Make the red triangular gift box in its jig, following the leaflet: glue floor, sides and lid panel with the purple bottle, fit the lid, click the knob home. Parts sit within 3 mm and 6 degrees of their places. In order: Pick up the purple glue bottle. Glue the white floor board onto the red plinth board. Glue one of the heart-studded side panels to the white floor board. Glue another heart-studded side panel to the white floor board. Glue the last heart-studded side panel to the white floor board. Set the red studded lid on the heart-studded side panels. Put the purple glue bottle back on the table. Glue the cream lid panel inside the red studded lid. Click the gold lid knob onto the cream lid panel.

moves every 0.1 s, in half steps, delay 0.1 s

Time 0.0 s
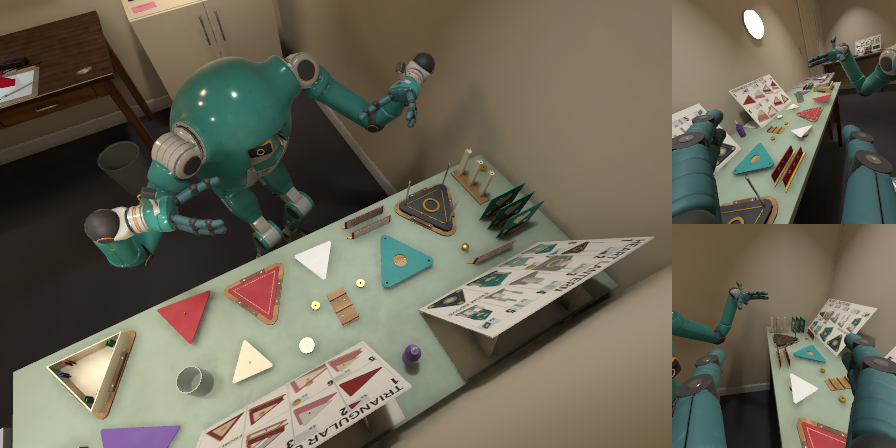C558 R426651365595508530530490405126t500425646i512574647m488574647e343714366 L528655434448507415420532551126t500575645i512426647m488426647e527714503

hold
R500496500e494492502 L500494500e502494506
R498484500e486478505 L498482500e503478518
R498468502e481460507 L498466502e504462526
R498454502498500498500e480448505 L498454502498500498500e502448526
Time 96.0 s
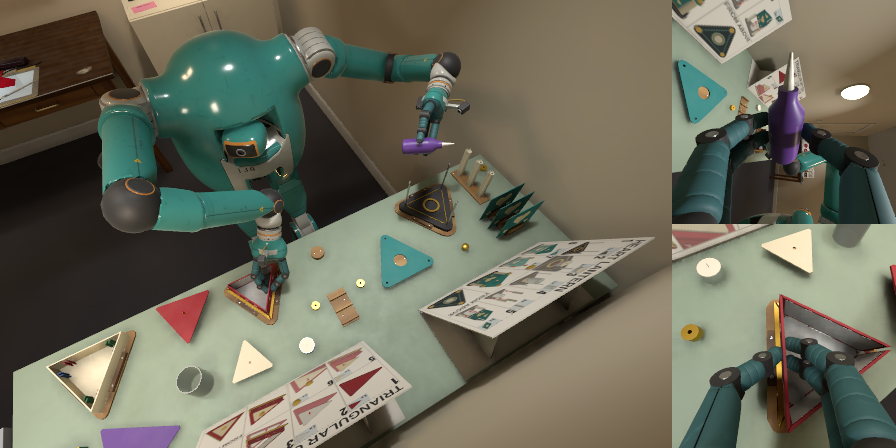C558 R447709337490581443401491504000t500491645i512507646m488506647e410612335 L546646400465524409475404484031t500526645i512478647m488477647e538668511

R500504500
hold
R500504500
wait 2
Rt500504499i500497499m500496499
Rt500499500i500499500m500499500
Rt500498500i500502500m500502500
Rt500497500i500503500m500503500
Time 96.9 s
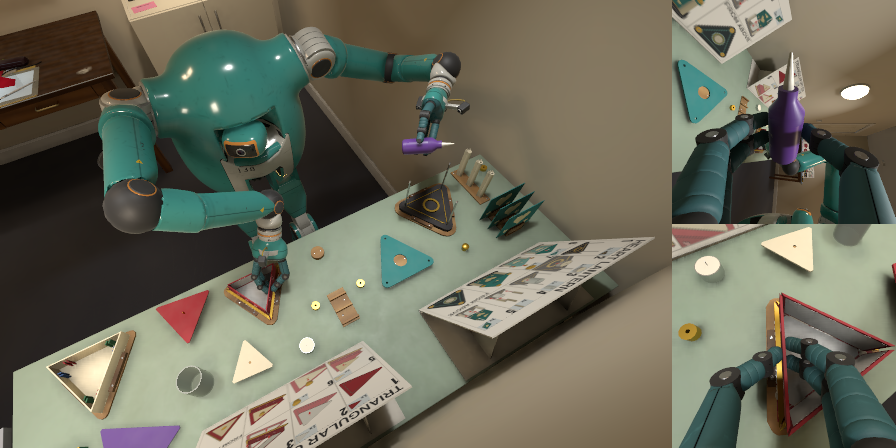C558 R447710337490581442401491504000t500491645i512508647m488507647e410612335 L546646400465524409475404484031t500526645i512478647m488477647e538668511

R500502500t500497500i500504500m500504500
Rt500493500i500508500m500509500
hold
hold
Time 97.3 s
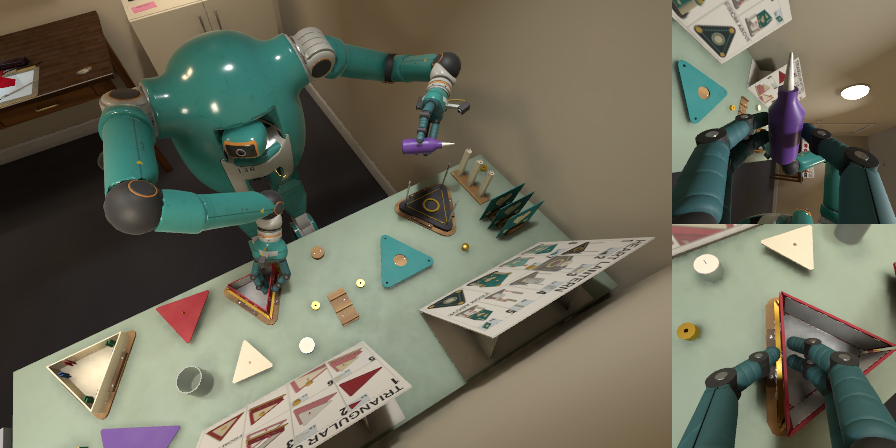C558 R447711337490581443401491504009t500486645i512512647m488511647e410613335 L546646400465524409475404484031t500526645i512478647m488477647e538668511

hold
hold
Rm500500499
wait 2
R500482504
R501462508
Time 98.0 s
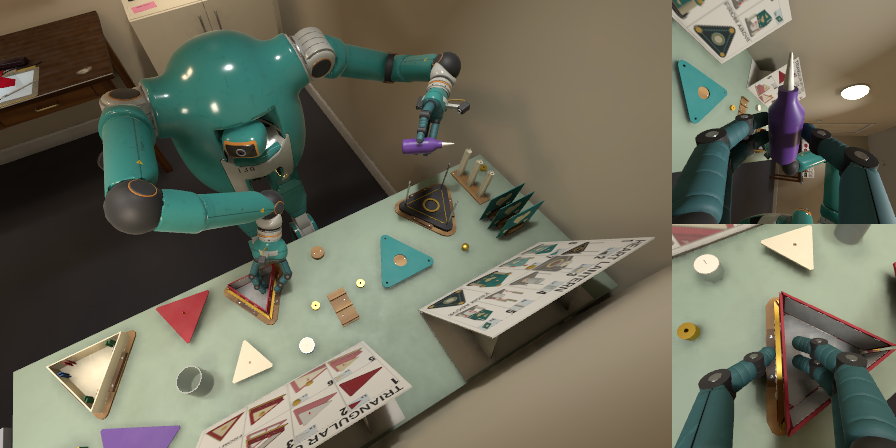C558 R447711337490581443401491504018t500482645i512517647m488516646e410613335 L546646400465524409475404484031t500526645i512478647m488477647e538668511

R499446510500502500500
R493440510502506498500t500496500i500504500m500505500
R478442500505514492500t500487500i500513500m500513500
R463452489507524486500t500480500i500520500m500521500
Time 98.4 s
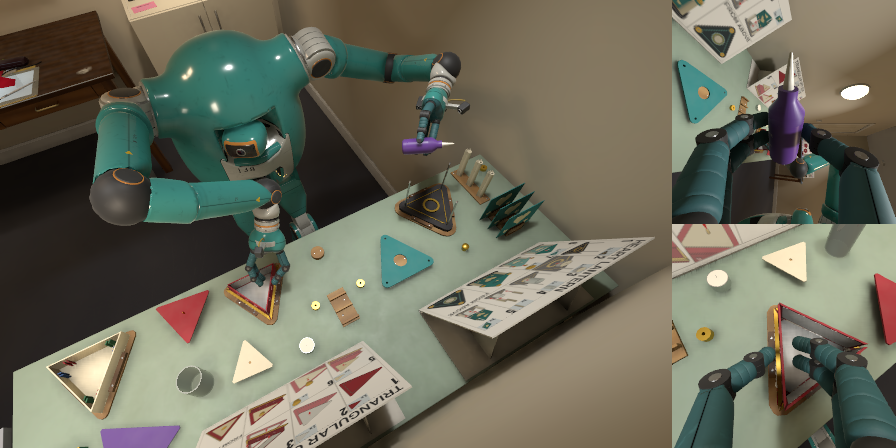C558 R447700339490582443401491506019t500481645i512518647m488517646e408605336 L546646400465524409475404484031t500526645i512478647m488477647e538668511

R446468470508534478500t500475500i500525500m500525500
R437480453508542472500t500474500i500527500m500527500
R436490441506546470500t500474500i500528500m500527500
R437496433504546468500t500473500i500525500m500523501
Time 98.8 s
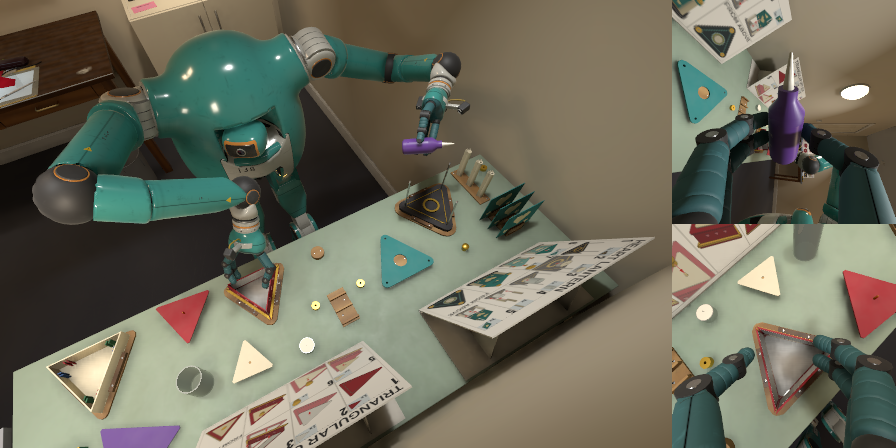C558 R436693334490586450404505529073t500454646i512544647m488544647e389600332 L546646400465524409475404484031t500526645i512478647m488477647e538668511

R433502433504544466500i500519499m500517500
R426506437504544466500i500512499m500513499
R416512442506544470500t500494499
R411516452510542473500t500497500
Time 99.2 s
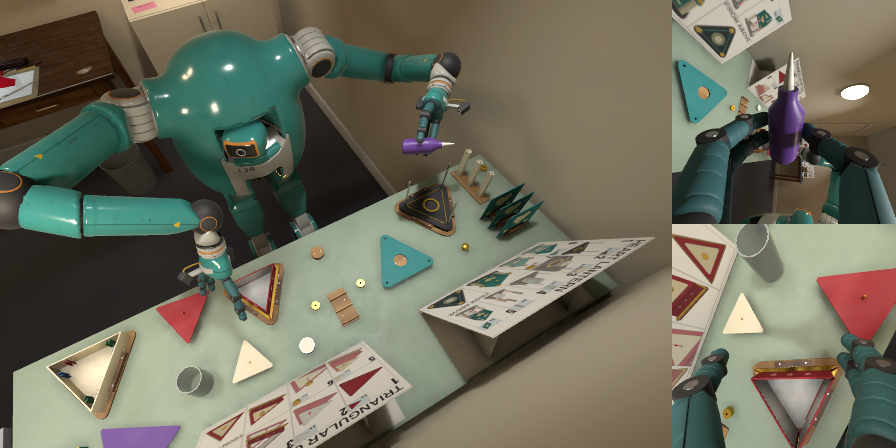C558 R422693320495590456424525559126t500428646i512572647m488570647e362601332 L546646400465524409475404484031t500526645i512478647m488477647e538668511

R412518468520538477500
R417520484527534484500
R424522501537530491500
R433522511542526495500
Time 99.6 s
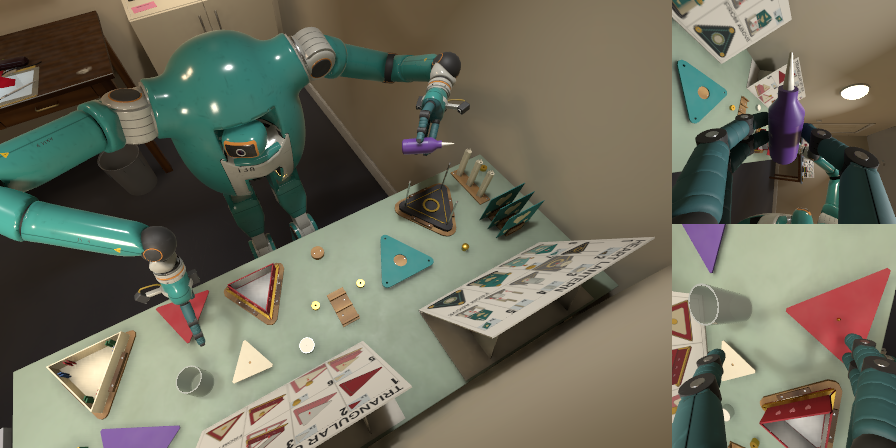C558 R404697313500595470449526582126t500425646i512574646m488574646e340604339 L546646400465524409475404484031t500526645i512478647m488477647e538668511

R445518514540522497500
R457514513532516498500
R473508508518508499500
hold
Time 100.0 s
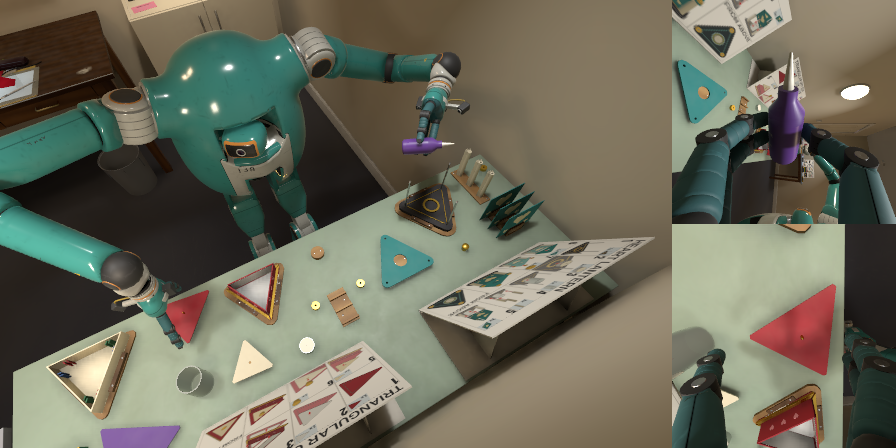C558 R391701317500600497464502593126t500425646i512574647m488574646e332605344 L546646400465524409475404484031t500526645i512478647m488477647e538668511

hold
R502500500500500500500
R502504500
R502518500e511500493
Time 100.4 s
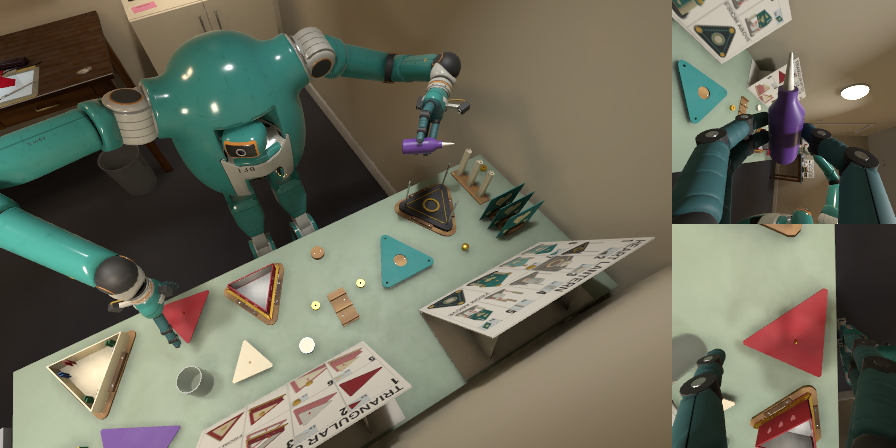C558 R390701317500600500465500594126t500425646i512574647m488574646e331605344 L546646400465524409475404484031t500526645i512478647m488477647e538668511

R504532502
R508540503
R506546502
R504540500500498500500
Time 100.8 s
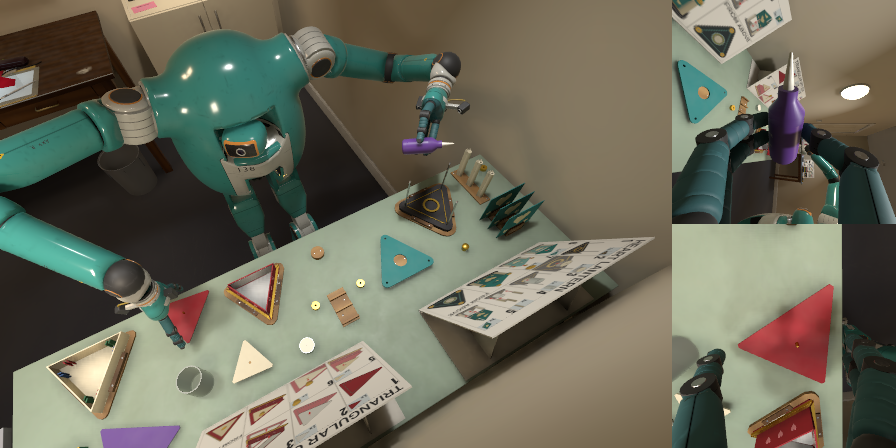C558 R391707317500600500465500594126t500425646i512574647m488574646e334606342 L546646400465525409475404484031t500526645i512478647m488477647e538668511

R502530500
R502518500
R500510500
R500504500
